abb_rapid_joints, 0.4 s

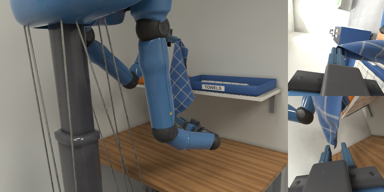R joints 6 0 72 105 -90 -90, 444 -38 226, 17 95 24, 95 -10 -30, 28. L joints 2 43 103 95 -108 -124, 517 16 624, -20 -96 -21, 4 21 -98, 2. Torso joints 764. Camera -565 -806 623, 69 69 -20, 70 -71 -5
T_ROB_R: MoveAbsJ [6.2,-0.3,72.4,104.6,-90.4,-90.1], vmax, fine, tool0;
T_ROB_R: g_MoveTo 27.9;
T_ROB_L: MoveAbsJ [1.7,43.0,103.2,94.5,-107.6,-124.4], vmax, fine, tool0;
T_ROB_L: g_MoveTo 1.9;
Set_torso [763.6];

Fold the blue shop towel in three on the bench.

T_ROB_R: MoveAbsJ [1.8,-0.2,73.6,105.9,-85.9,-90.0], vmax, fine, tool0;
T_ROB_L: g_MoveTo 0.0;
